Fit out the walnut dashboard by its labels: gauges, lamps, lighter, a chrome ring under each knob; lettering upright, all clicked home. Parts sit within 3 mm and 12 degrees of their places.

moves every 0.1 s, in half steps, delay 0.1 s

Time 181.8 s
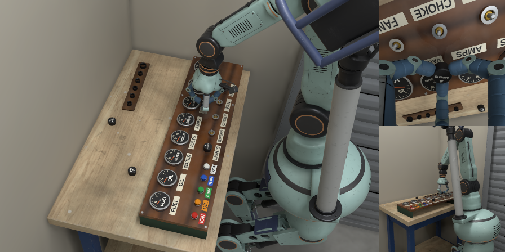C549 R524745486498600499417498444019t500482631i516509632m486509632e585623461

R525502412498448502500
R520508434498468500500
R510512463498488498500
R504508483t500518487i473486475m525485476
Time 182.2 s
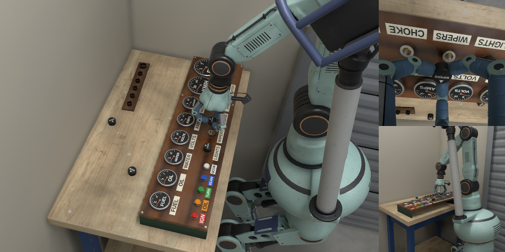C549 R529745468497600498445497417019t500482631i516509632m486509632e593622460

Rt500515490i477488480m521487481
Rt500513492i478489483m519488484
hold
R498502500i479489482
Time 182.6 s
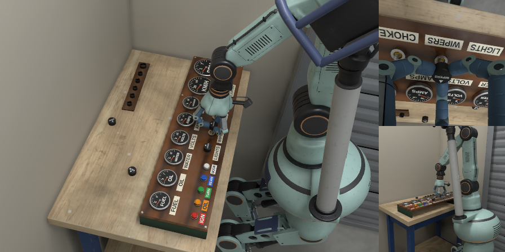C549 R530746466498600498446497416019t500482631i516509632m485508632e593622460

R498512500498504500500
R498522500498508498500
R498526500500506498500
R498528500
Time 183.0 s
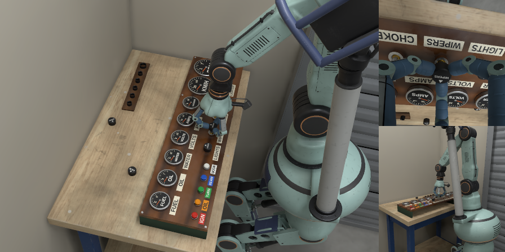C549 R530749466498600497443496418019t500481631i516509632m485508632e590622461

R500530500
R500528500t500514491
R500524500t500516489i477487481m523487481
Rt500518488i475486479m525486478
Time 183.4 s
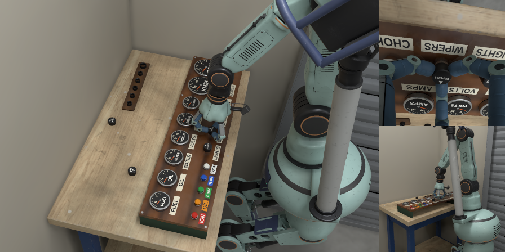C549 R529753466498600497442496418020t500481630i516509630m485508631e585623461

R500512500t500520487i473484476m527485475
R500504500
R500498500
R500494500i473484474
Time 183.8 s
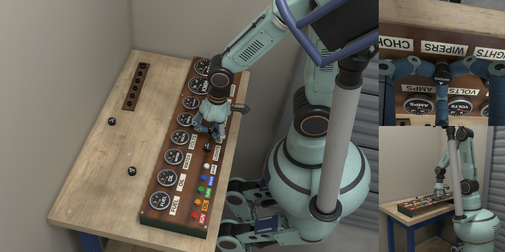C549 R530753466498600497442496419020t500482630i516510631m485509631e586623461

R500494500m527484473
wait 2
R500494500t500511493i484491488m516491488
R500490500t500500499i499500500m501500500
R500478500t500498500i502501500m498501500
